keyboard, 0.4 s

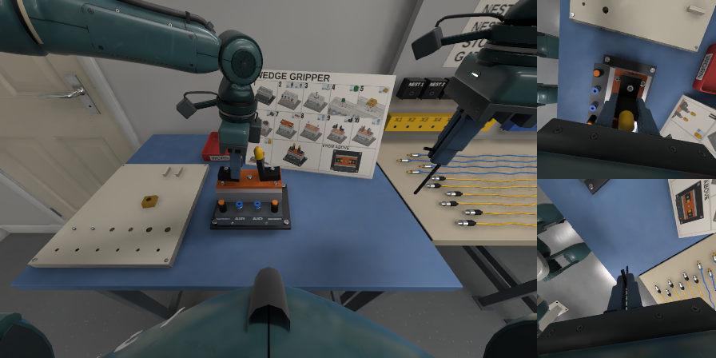R 266 160 228, 1 100 0, 35 0 94, 4. L -71 257 313, -12 99 0, 1 0 100, 31. Base. Head 0 43. Camera 1246, 0 68 73, 100 0 0

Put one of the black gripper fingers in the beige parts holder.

R> x4 L> r6 w1 x31
